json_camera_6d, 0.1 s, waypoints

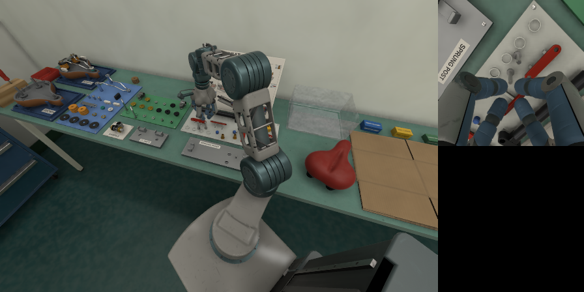R -67 -150 851, 0 61 79, 39 -73 56, 20, tips 0 -20 157, 20 0 157, 0 20 158, -19 0 158. Camera 1465, 0 -61 -79
{"arm": {"position": [-0.067, -0.150, 0.851], "rotation": [-0.922, -0.307, 0.237, 0.388, -0.730, 0.562], "gripper": 0.020, "thumb": [0.000, -0.020, 0.157], "index": [0.020, 0.000, 0.157], "middle": [0.000, 0.020, 0.158], "ring": [-0.019, 0.000, 0.158]}}

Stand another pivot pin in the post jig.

{"arm": {"position": [-0.067, -0.138, 0.867], "rotation": [-0.924, -0.300, 0.237, 0.382, -0.734, 0.561], "gripper": 0.020, "thumb": [0.000, -0.020, 0.157], "index": [0.020, 0.000, 0.157], "middle": [0.000, 0.020, 0.158], "ring": [-0.020, 0.000, 0.158]}}
